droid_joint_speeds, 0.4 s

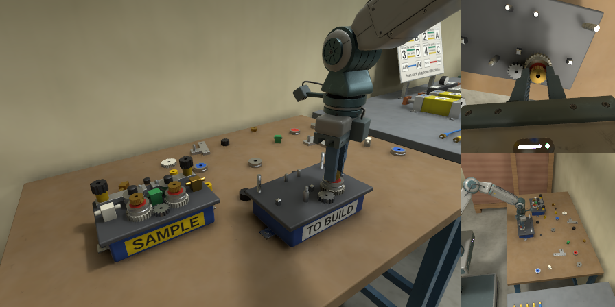R joints -58 54 -50 91 47 58 156, 564 250 101, 0 1 -100, 29 -96 -1, 24. Torso joints 533. Base. Camera 269 639 359, 80 -43 -42, -49 -87 -5

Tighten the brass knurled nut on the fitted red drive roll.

[-0.01, 0.01, -0.02, -0.01, -0.01, 0.01, 0.09, 0.67, 0.000, 0.000, 0.000, 0.000]
